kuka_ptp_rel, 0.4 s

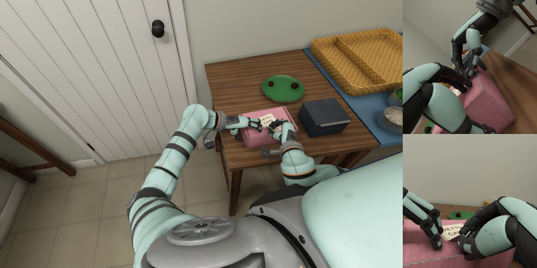R joints 6 13 -57 112 -34 -103 147, 384 -74 75, 75 12 -66, 51 -73 45, 1, tips 13 33 103, 18 47 104, 4 47 104. L joints 35 26 -39 85 118 -73 -51, 404 -2 54, -7 -44 -89, 14 88 -45, 67, tips 12 0 104, 17 -79 105, 3 -79 105. Torso joints 288. Base. Camera 50 226 614, 59 -11 -80, -30 -95 -9

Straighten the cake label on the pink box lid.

R: PTP_REL {A1 4.69, A2 7.99, A3 -4.04, A4 3.78, A5 2.61, A6 5.01, A7 -9.06}
R: GRIP(0.0)
R: SET_thumb({thumb_x 2.3, thumb_y 8.4, thumb_z -4.4})
R: SET_index({index_x -0.7, index_y -5.4, index_z -2.0})
R: SET_middle({middle_x 0.0, middle_y -2.1, middle_z -0.9})
L: PTP_REL {A1 -0.07, A2 0.05, A3 0.01, A4 0.09, A5 0.00, A6 0.01, A7 -0.02}
L: GRIP(51.8)
